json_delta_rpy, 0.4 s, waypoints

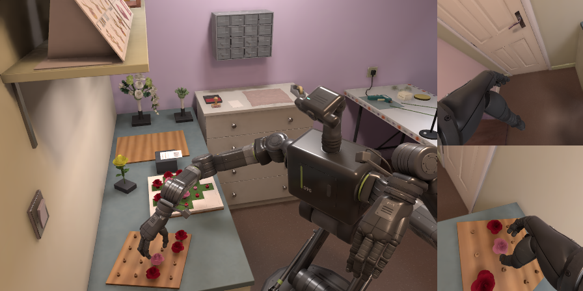R 623 -302 79, 0 0 -100, 100 -1 0, 53, tips 15 13 124, 23 81 125, 7 81 125, -10 40 66, -22 40 59. L 454 330 420, 0 0 -100, -100 0 0, 96, tips 15 12 123, 21 -106 124, 4 -106 125, -13 -107 122, -28 -104 102. Base. Camera 1027 518 973, -58 -66 -48, -75 67 -3

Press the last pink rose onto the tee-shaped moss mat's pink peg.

{"right": {"position": {"x": 0.0, "y": 0.0, "z": -16.0}, "grip": 0.56, "thumb": {"thumb_x": 0.1, "thumb_y": -0.6, "thumb_z": -0.1}, "middle": {"middle_x": 0.0, "middle_y": 0.2, "middle_z": 0.0}, "ring": {"ring_x": -0.1, "ring_y": -0.2, "ring_z": -0.5}, "little": {"little_x": 0.2, "little_y": 0.0, "little_z": 0.1}}, "left": {"position": {"x": 0.7, "y": -0.3, "z": -0.5}, "rotation": {"roll": -0.1, "pitch": 0.2, "yaw": -0.1}}, "base": {"forward": -0.1, "left": -0.3, "turn_left": 0.0}}
